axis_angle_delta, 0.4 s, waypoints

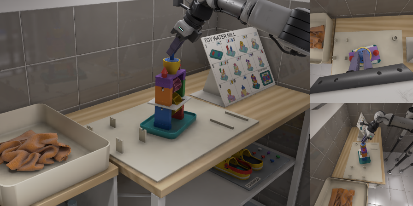R 717 210 283, 54 6 -84, 12 -99 0, 12. Base. Camera 27 1183 590, 57 -73 -38, -78 -62 2

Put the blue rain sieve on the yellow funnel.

position: 0.0 0.0 -0.9; gripper: 0.8
base: 0.0 0.0 0.0
